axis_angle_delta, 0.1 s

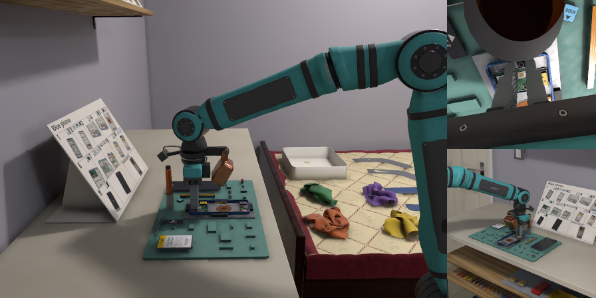R 701 -142 831, 0 0 -100, 9 -100 0, 12. Base. Camera 538 821 1274, 8 -95 -29, -100 -8 -1

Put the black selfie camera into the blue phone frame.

position: 0.0 -0.1 0.1; gripper: 1.4
base: 0.0 0.0 0.0
